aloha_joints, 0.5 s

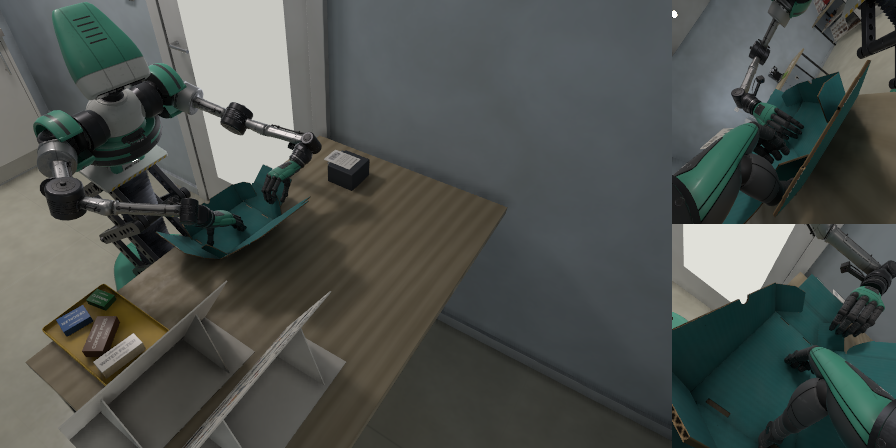R joints 103 34 -102 76 126 -57 -61, 578 -69 837, 0 0 -100, 1 100 0, 96, tips 15 -12 123, 21 106 124, 4 107 125, -12 107 121, -28 105 102. L joints 84 15 -31 28 94 -102 -110, 644 126 892, 12 -44 -89, 43 83 -35, 35, tips 15 -22 125, 21 -72 125, 3 -72 125, -12 -73 122, -28 -75 109. Torso joints 179. Base. Camera 1517 -764 1931, -42 59 -69, 82 57 -1
[1.463, 0.256, -0.540, 0.495, 1.646, -1.773, -1.913, 0.37, 0.015, -0.022, 0.125, 0.021, -0.072, 0.125, 0.003, -0.072, 0.125, -0.012, -0.073, 0.122, -0.028, -0.075, 0.109, 1.803, 0.601, -1.781, 1.321, 2.205, -0.996, -1.067, 1.00, 0.015, -0.012, 0.123, 0.021, 0.106, 0.124, 0.004, 0.107, 0.125, -0.012, 0.107, 0.121, -0.028, 0.105, 0.102, 0.179, 0.000, 0.000, 0.000]

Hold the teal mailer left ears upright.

[1.464, 0.256, -0.540, 0.493, 1.646, -1.773, -1.913, 0.04, 0.017, -0.049, 0.116, 0.021, -0.058, 0.122, 0.004, -0.065, 0.123, -0.012, -0.067, 0.122, -0.028, -0.069, 0.109, 1.804, 0.598, -1.784, 1.319, 2.202, -0.997, -1.064, 1.00, 0.015, -0.012, 0.123, 0.021, 0.106, 0.124, 0.003, 0.104, 0.126, -0.012, 0.106, 0.121, -0.028, 0.105, 0.103, 0.179, 0.000, 0.000, 0.000]
